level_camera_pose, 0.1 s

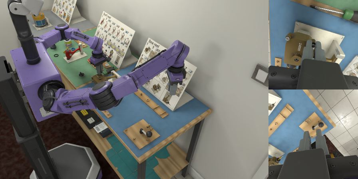R 174 712 783, 0 100 0, 10 0 -99, 15. L -224 927 1204, 0 100 0, 72 0 69, 8. Base. Camera 1043, 0 67 74, 100 0 0
R543678446500600500510500401015 L444732551500600500572500569008 B500500500

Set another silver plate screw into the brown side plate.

L444732551500600500572500569023
